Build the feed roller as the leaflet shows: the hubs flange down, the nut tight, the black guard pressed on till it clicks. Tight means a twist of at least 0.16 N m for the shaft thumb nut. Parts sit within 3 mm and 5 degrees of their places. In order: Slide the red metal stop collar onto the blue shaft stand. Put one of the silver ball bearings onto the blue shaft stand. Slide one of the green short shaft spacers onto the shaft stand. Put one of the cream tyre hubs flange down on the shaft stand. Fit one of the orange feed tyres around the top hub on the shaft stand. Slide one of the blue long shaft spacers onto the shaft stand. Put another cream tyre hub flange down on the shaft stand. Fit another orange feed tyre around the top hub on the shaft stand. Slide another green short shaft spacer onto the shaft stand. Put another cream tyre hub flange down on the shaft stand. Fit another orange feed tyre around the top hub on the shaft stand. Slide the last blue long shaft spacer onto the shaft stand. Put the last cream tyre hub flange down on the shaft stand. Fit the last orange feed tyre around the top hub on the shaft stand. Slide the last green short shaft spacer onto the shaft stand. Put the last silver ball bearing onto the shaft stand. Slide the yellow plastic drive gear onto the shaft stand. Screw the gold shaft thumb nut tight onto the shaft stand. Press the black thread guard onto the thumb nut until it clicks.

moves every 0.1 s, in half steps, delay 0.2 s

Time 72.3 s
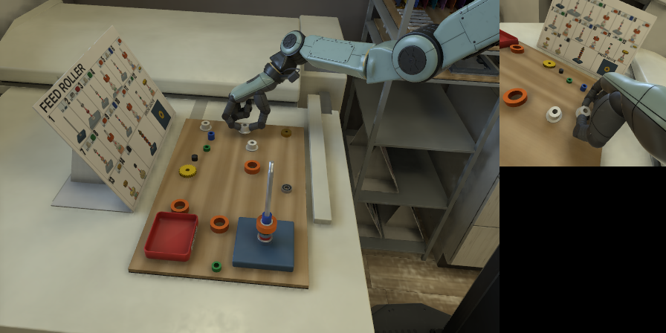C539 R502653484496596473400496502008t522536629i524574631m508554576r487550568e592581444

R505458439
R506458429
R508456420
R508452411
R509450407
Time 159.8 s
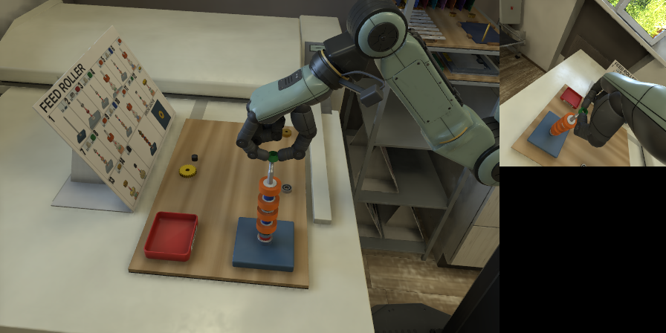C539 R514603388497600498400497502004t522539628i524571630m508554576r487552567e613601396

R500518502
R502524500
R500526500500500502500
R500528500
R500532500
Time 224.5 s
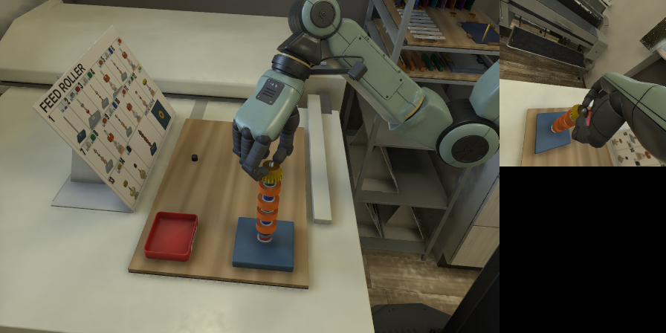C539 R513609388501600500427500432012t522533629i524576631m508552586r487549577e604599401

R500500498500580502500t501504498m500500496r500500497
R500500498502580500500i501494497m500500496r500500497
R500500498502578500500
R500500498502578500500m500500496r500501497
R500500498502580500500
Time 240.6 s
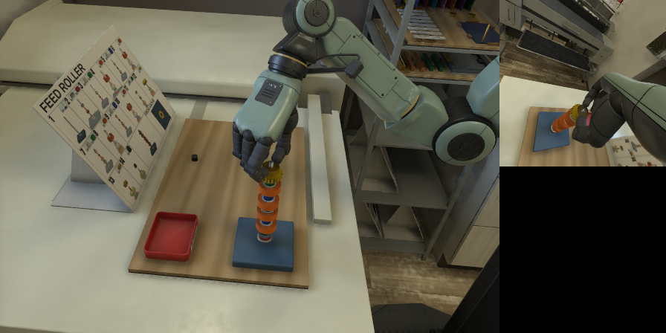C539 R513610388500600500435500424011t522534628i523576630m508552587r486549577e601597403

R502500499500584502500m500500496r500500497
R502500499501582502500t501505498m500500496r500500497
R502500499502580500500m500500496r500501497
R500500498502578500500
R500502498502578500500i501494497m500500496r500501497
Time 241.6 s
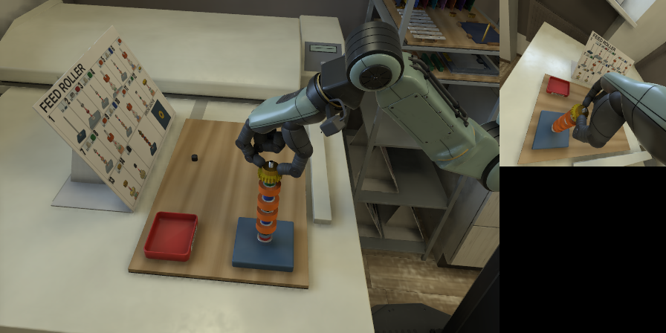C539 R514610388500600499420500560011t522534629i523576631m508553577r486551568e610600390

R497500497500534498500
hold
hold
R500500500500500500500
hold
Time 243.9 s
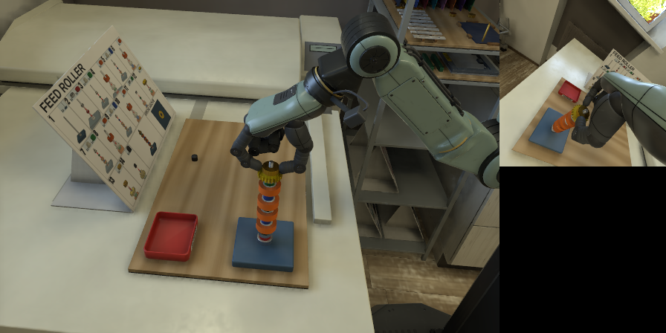C539 R513610388501600501400501501017t522531628i523579631m508554576r486551567e613601396

R498500500498418500500
R498500500498416500500i500501499m500499504r500499504
R498500500498422500500t500500501i500497499m499498514r500497513
R498500500498438500500i501495500
R498500500498460500500r500499508
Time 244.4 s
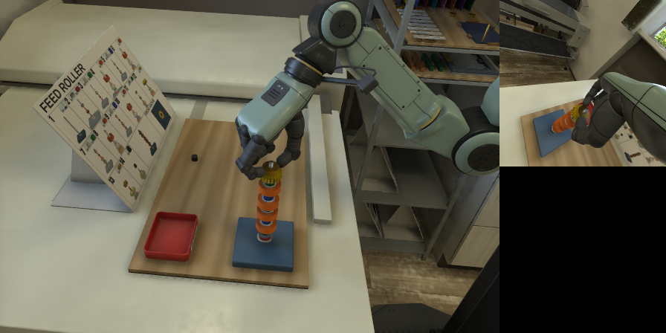C539 R513610387500600501428500430016t522531628i523579630m508554578r486550569e602598402

R500500500500482498500i500498500
R502500500500504498500t500503499i500499499m501500500r500500499
R502500500500528500500t500505498i500498498m501500496r500500496
R501500502500550500500
R502500500500570500500t500504499i500496499m500500496r500500496
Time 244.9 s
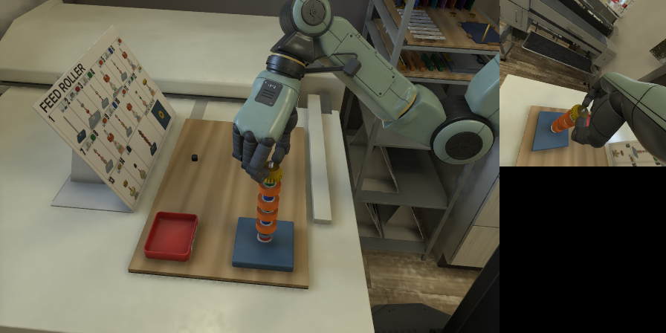C539 R513610387500600500443500418013t522532629i524576631m508552589r486548579e599597403

R502500499500580500500m500500496r500500497
R502498500500582500500m500500496r500500497
R500500500502580500500m500500496r500501497
R500500500502578500500
R502500499501578502500i501496498m500500497r500501497
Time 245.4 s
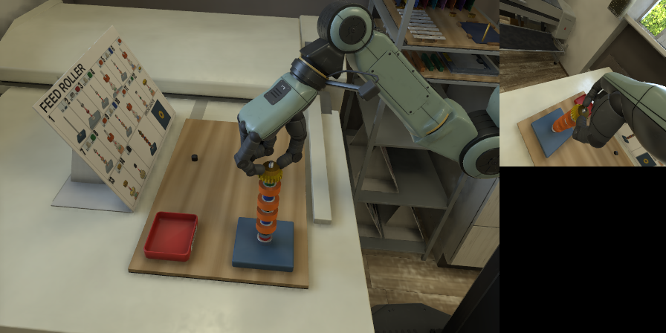C539 R513610388501600499404501473012t521533629i523576631m508552582r486548573e612601397

R500500498502578500500
R500500498502580500500m500501498r500501498
R500500498502582500500
R500500498502578499500
R499500498500572498500
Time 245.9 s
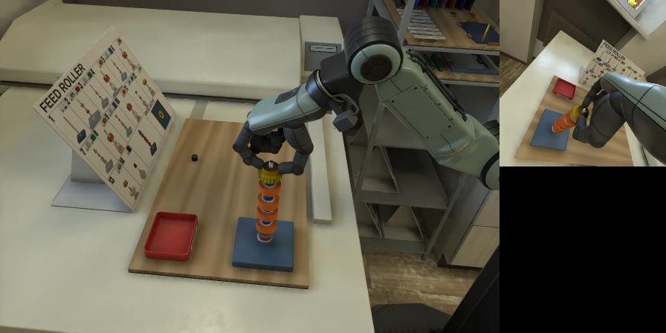C539 R514610388500600499411500546012t521534629i524576631m508553578r486550570e612601391

R499500498500550498500
R500500498502522499500t503503498
hold
hold
Rt503502499i500497499
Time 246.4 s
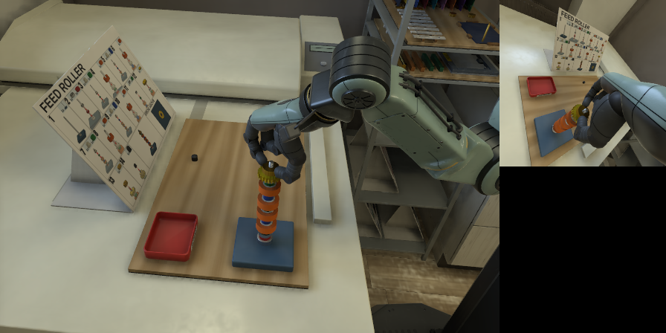C539 R514610388500600500440500580012t520534629i524577631m508553578r486550570e605599387

R498500500500494500500t501500500i500499500
R498500501500468500500t500499500i500501500
R498500501500442500500
R498500501500428500500t500499500i500501500
R498500501500422500500t500499500i500501500
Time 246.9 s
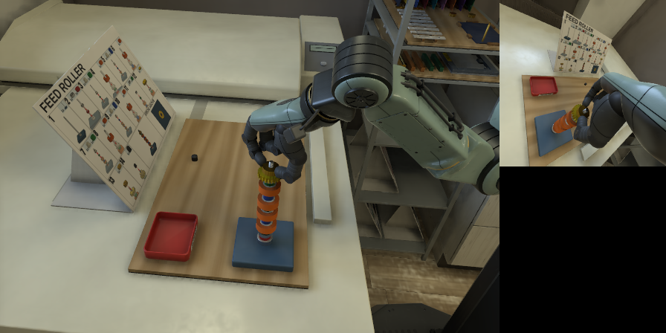C539 R514610388500600500423500564014t520533629i524578631m508553578r486550570e609600389

R500502502498420500500t499498500i500501500
R498500501498420501500
R498500501498420501500
R498500501498420500500
R498500500498420500500
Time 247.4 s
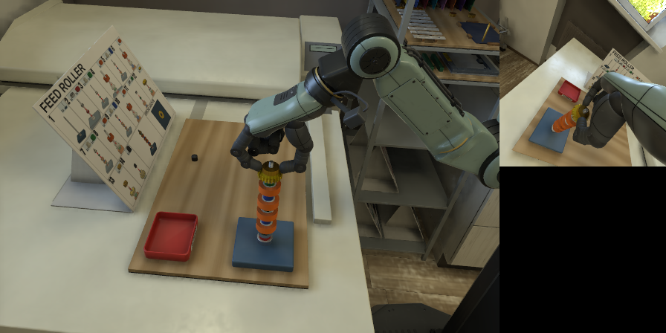C539 R513610388500600501400500493016t520531629i524579631m508553578r486550570e613601396

R498500500498418500500t501501500i499501500m500499504r500499504
R498500500498416500500t502502500m500499507r500499506
R498500500498422500500t503503499i500497499m500499511r500498510
R498500500498438500500t502501499i501494499r500499507
R499500498498460500500i501495500
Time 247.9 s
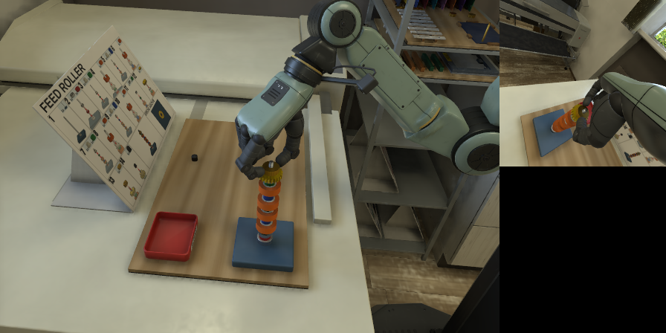C539 R513610388500600501433500426015t521532629i523579631m508552585r486549576e602598402

R500500498i499500500
R502500500500504498500t500504499i500499499m500500499r500500499
R502500500500526498500t499505498i500498498m500499496r500500496
R502500500500550500500
R502500500500570500500t500504499i501496499m500500496r500500496
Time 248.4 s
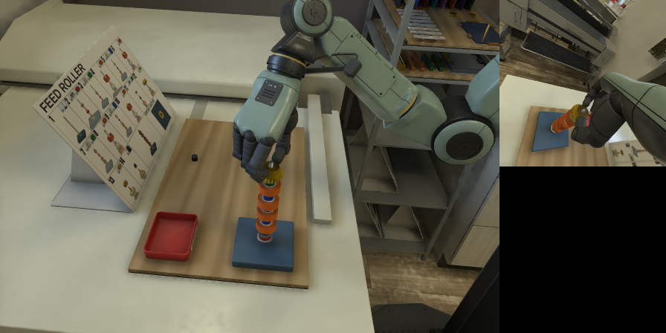C539 R513610388500600500443500418013t523533629i523577631m508552589r486548579e599597403

R502500499500580500500m500500496r500500497
R500500498500582500500m500500496r500500497
R502500499502582500500m500500496r500501497
R503500497502580500500
R501502496502580500500t504502499m500501497r500501497
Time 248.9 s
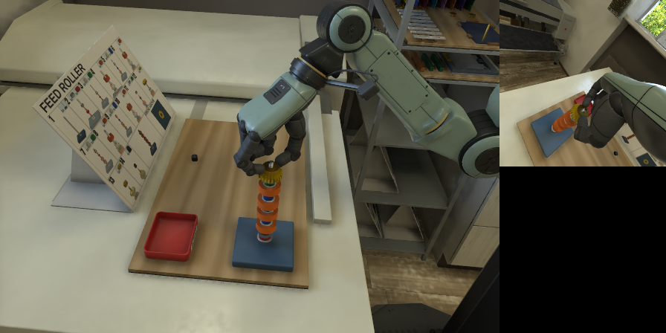C539 R513609389501600499404501472010t519534629i524576630m508551582r486548573e612601397

R501502496502580500500
R501504496502580500500
R499504496502582500500m500501498r500501499
R499506496502580499500
R497506495502572499500
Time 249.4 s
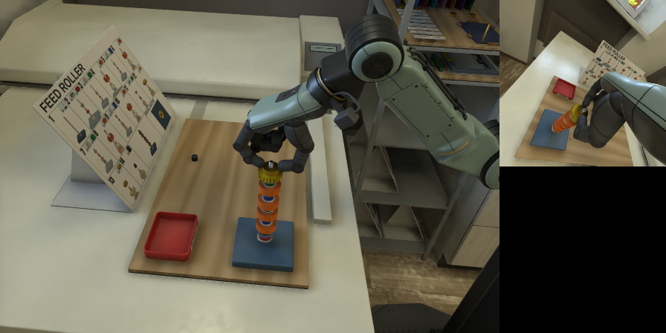C539 R514609388500600499415500553011t520535628i524577630m508553579r486550570e611601391

R497506495502550499500
R497506497502522499500
hold
R498506500500502498500
hold
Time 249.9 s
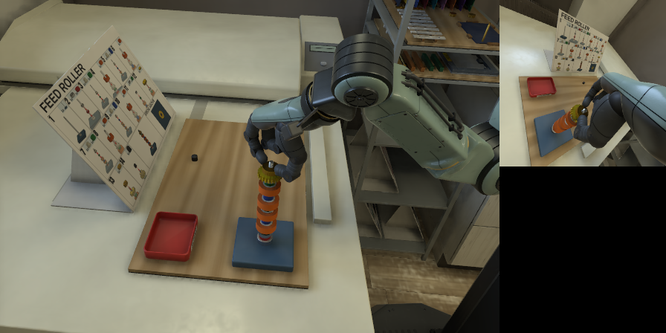C539 R514609388499600500440500580011t520535628i524577631m508553577r486551569e605599387

R498502500500500500500
hold
R498502500
hold
hold
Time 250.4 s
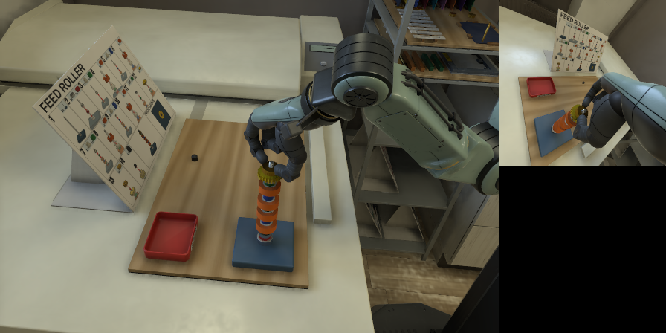C539 R514608388499600499440500580011t521535628i524577631m508553577r486551569e605599387

R498500500500500500500
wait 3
R498504500500500498500i500497499
R498508500500494498500t501500500i500499500
R496508501500464498500t500499500i500501500
R496508501500432498500
R497506503500418500500t499498501i500501500
R497504503500416502500i500501500
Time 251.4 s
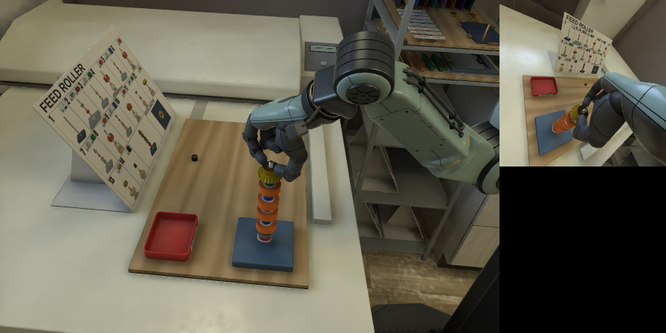C539 R514609388501600500421501561012t522534628i524578631m508553577r486551569e609600390

R499502504500418502500t499498500i500502500
R500502502500420502500t499498500
R498500501498420501500t499498499
R496500501498420500500t500499500
R498500500498428500500
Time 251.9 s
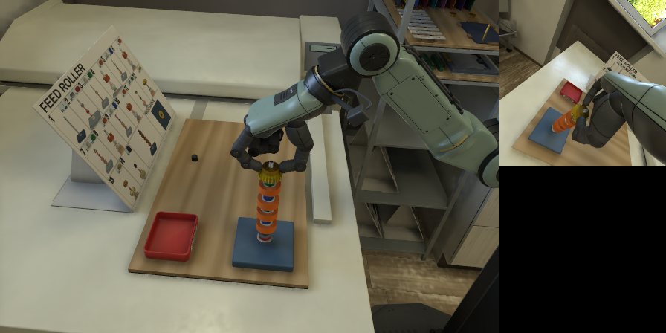C539 R514610388500600501400500495016t521531629i524580631m508553577r486551569e613601397

R498498500498458501500t501502500m500499505r500499504
R500498500
R502500500500498500500r500499504
hold
R498500500
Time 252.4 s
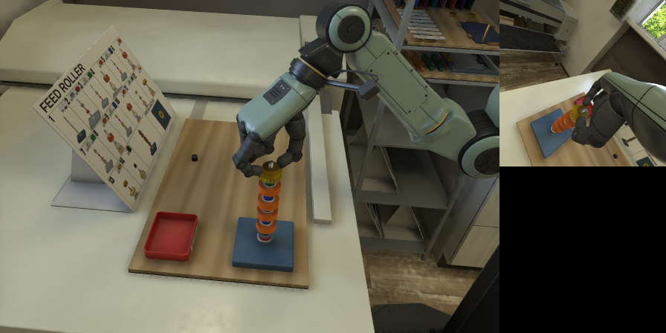C539 R513610388500600500410500455016t522531629i524580631m508552582r486550573e609600399

hold
hold
R500500498
R501500496i499499499m500500504r500499503
Ri500496499m499500507r500499506
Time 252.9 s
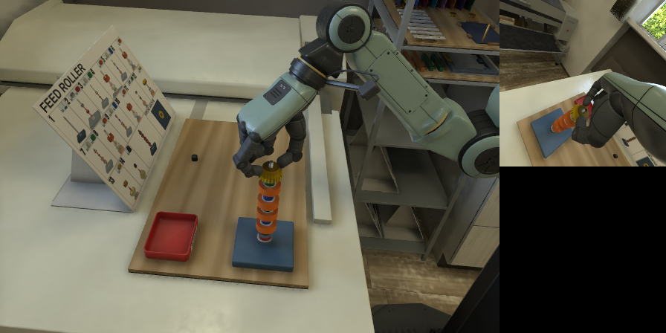C539 R513610388500600500411500455015t522532628i524580631m508552582r486549574e609600399

Rt501500500i500495500
Rt500499500
Rt500501500i499500500
Rt501507498i501495497m500500499r500500498
Rt501513496i502490495m501500496r500500496
Rt502516494i503486493
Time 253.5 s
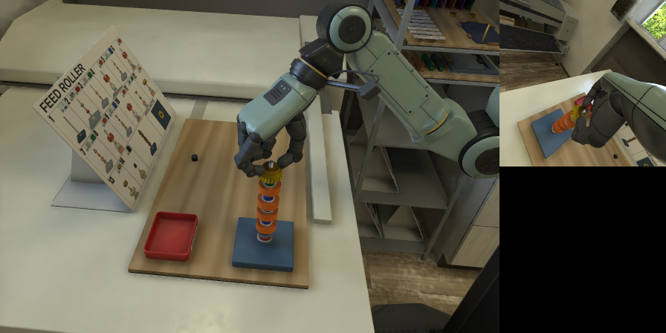C539 R513609387500600500411500455013t522532629i523577630m507552589r486548580e609600399

Rm500500496r500500496
R500502498500518500500t501516494i502486494m500500496r500500497
R500502498500544500500m500500496r500500497
R500502498500560500500t502516493m500500496r500501497
R500502500500566500500t505516493m500500496r500501497
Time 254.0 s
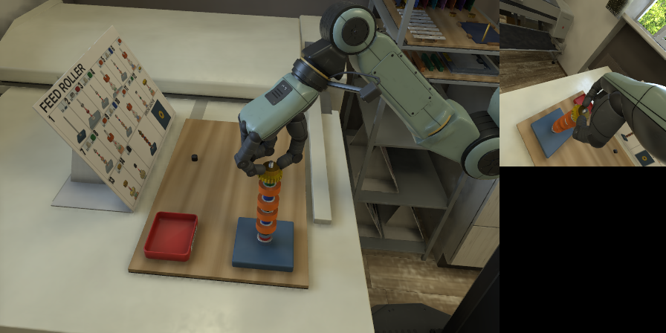C539 R513609387500600500405500470011t519534629i524576630m508552582r486548574e611601398

R500502502500568500500
R501502502502568500500m500501497r500501497
R501502502502568500500
R500502500500568500500
R500502498500552500500t508515493m500501499r500501498
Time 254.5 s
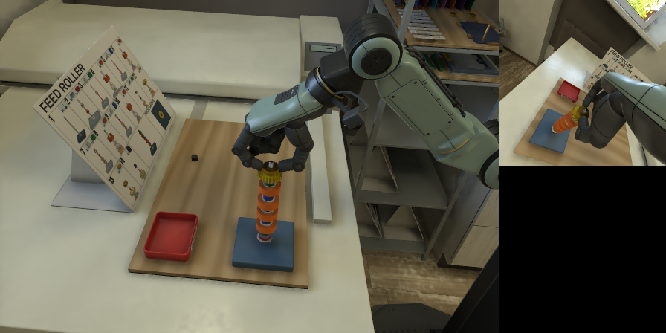C539 R514609388500600499407500537011t517535629i524576630m508553577r486550569e614601393

hold
R498502493502506499500
hold
R499500498500500500500
Rt510515493r500501500
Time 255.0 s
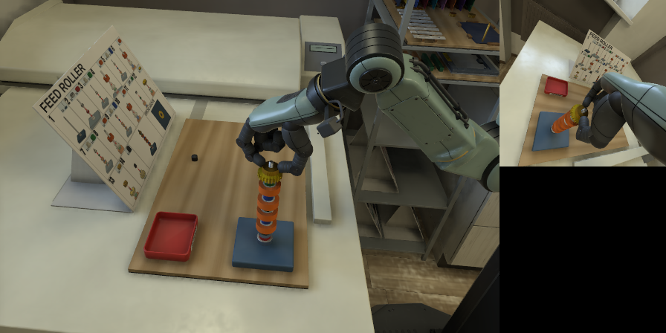C539 R514609388500600500414500552011t516535629i524576630m508554576r486551567e612601391

hold
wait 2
R497502495t506509497i501492497
R496504493500496498500t500501500i500499500
R496504493500468498500t500499500i500501500
R496504493500438498500
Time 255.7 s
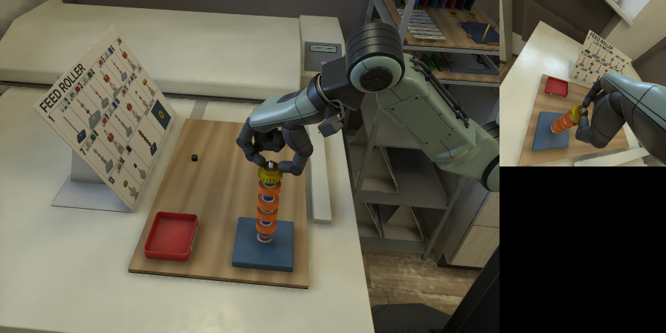C539 R514609388500600500414500550011t517535629i523576630m508554576r486552567e612601391

R495504495500424500500t501498500i500501500
R497502497500420502500t501498500
R498500501500426502500t501497500i500502499
R497500503498454500500t500497500
R497500503498484500500i500502500
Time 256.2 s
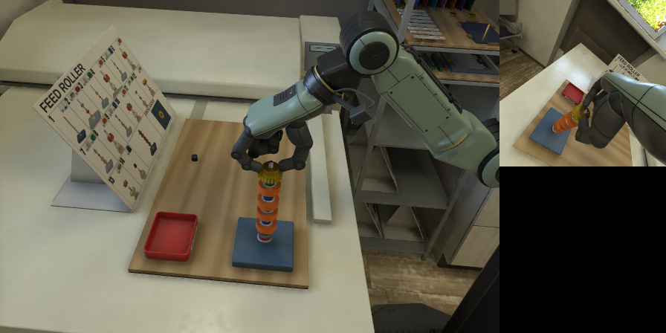C539 R514609387500600501400500491014t517533629i523578631m508554576r486552567e613601397

hold
hold
R504500501
R504502501t506501500i500498500m500498513r500496513
Rt505505500i500495500
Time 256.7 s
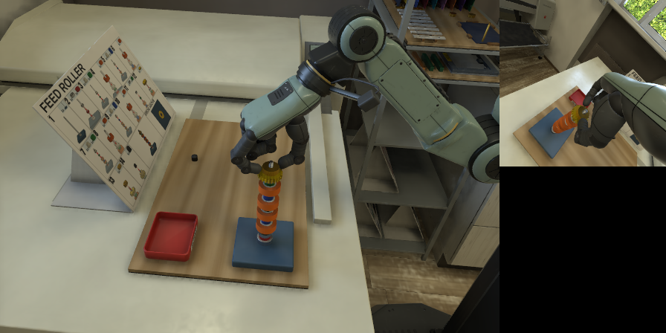C539 R513609388500600500402500478018t517530629i523580631m508554576r486552567e612601397

R500500498
Rt501505500i500500499
Rt501502499i501497499r500501500
Rt502507497i502491496m500500497r500501497
Rt502512494i503485493m500500496r500500496
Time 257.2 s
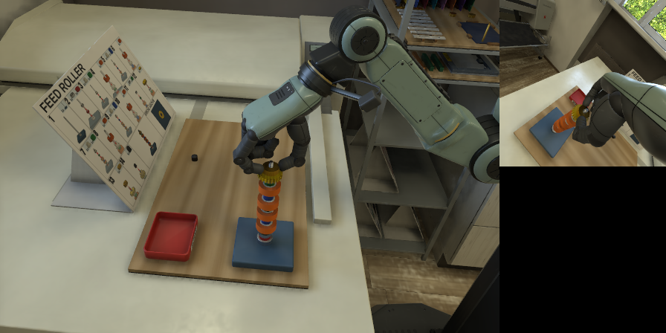C539 R514610388500600500402500478013t521533629i523578631m508552589r486548580e613601397

Rt502514494i503485493r500500496
R500500500500504500500t502515494i503485493m500500496r500500497
R502500499500528500500i502485493m500500496r500500497
R502500499500552500500m500500496r500500497
R502500499502562500500m500500496r500501497
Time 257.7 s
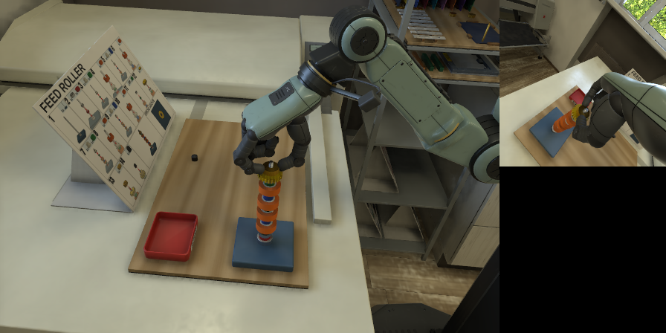C539 R514610388500600500402500483011t522534628i525576630m508552584r486549575e613601397

R502500500502566500500m500500496r500501497
R503500503500568500500
R504502507500564500500t508514494m500501497r500501497
R504502509502540499500
hold
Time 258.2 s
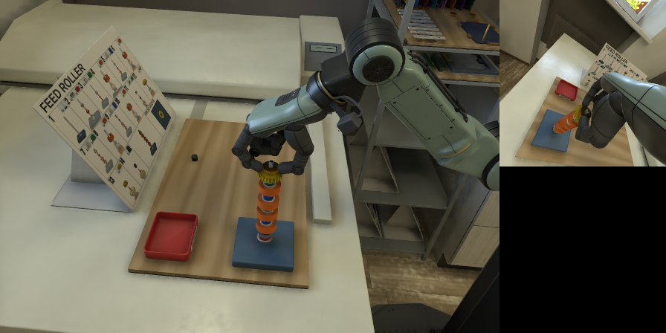C539 R513609387500600499408500540010t518535628i524577631m508552578r486550571e612601392

R509502506500504500500m500501499r500501498
hold
hold
hold
R501498502500500500500
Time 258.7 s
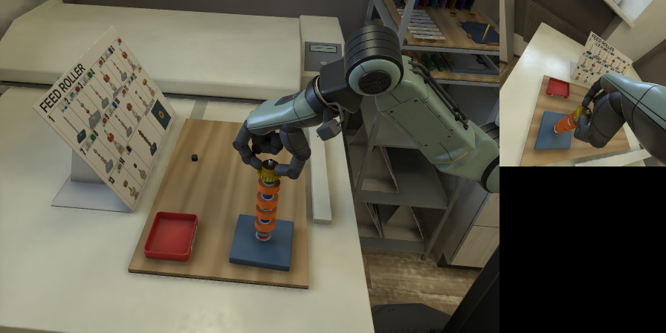C539 R513609387499600500413499550011t520536628i524577631m508554576r486551567e612601391

hold
hold
hold
Rt505511496i502486493
Rt502505498i501494497
Rt500499500i500501500
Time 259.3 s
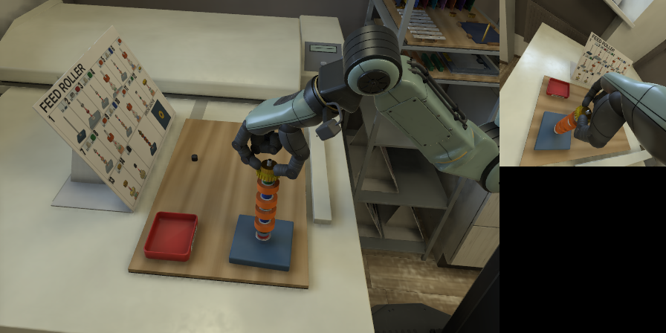C539 R513609387499600500413499550010t521536628i524578632m508554576r486551567e612601391

R506498501
Rt499498500
Rt499498500i499500499
Rt500497500i500501499
Rt500494501i499505499m500499503r500499502
Rt501494501i498507499m500499507r500499506
Ri498507499r500497508
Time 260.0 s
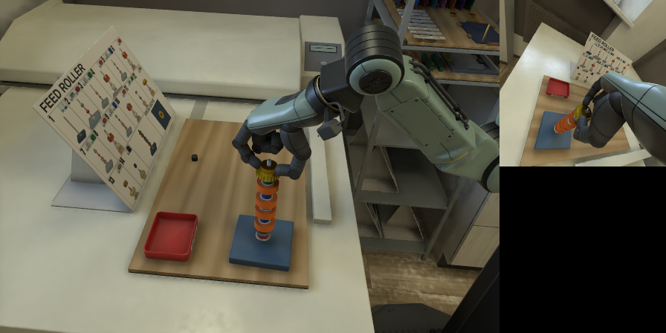C539 R513609387499600500413499550015t520533628i524580631m508554576r486551567e612601391

Rt502498500i499502499m500500507r500498508
Ri500499500m500500507r500499506
Rr500500504
R501486502500502498500m500500504
R505470505i500499500
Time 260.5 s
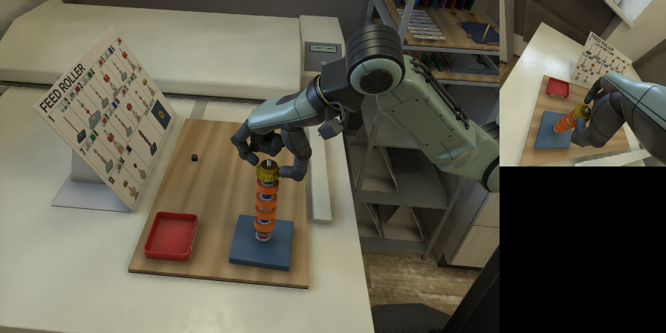C539 R513609387499600500413499550022t522528629i522586630m508553587r486548578e612601391

R496466517500498498500r500500501
R484474537500496500500t500501500i500499500
R473502557500492500500t500504500i500496500
R465536572500488500500t500505500i501495500
R461554579500486500500i501495500
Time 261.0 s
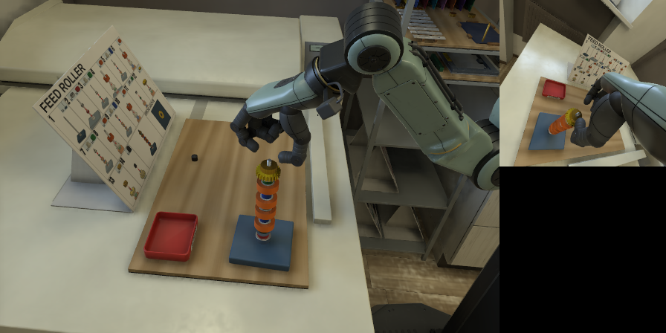C539 R510604395500600500412500548021t522529629i522584630m508553589r486548580e606599393

R461558579500484500500i500496500
R462558577500484502500t500501500i500498500
R462556577500482502500t500501500
R463556579501480502500t500500499i500497499
R463556581501480502500t500499500i500499500
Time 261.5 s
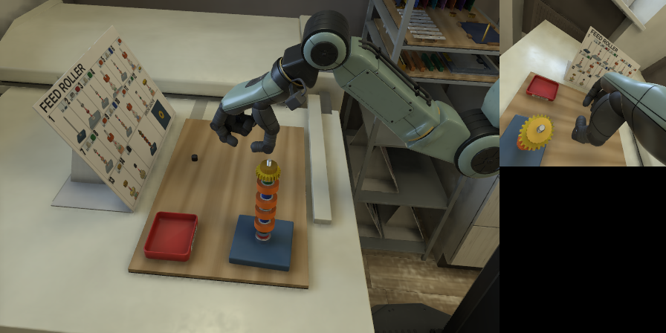C539 R500618414501600500406501535013t522533629i523579631m508553589r486548580e605599401

R461558579500482502500t500501500i500499500
R461558579500482502500i500501500
R461556579501482504500i500501500
R462556577501482504500
R462554575501484502500
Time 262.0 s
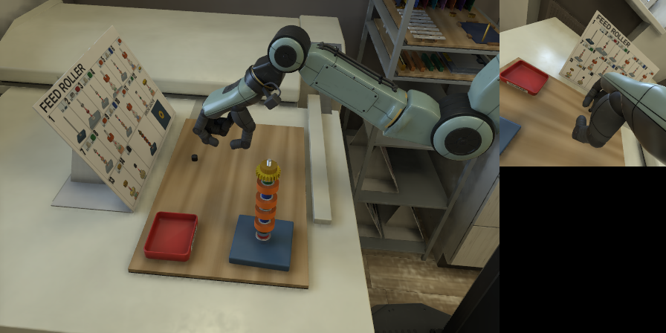C539 R488635438501600499401501515012t522534629i523578630m508553589r486548580e597595411

R465552573501488502500
R466548568501490502500
R470544560501492502500
R474538551501496502500
R482528539
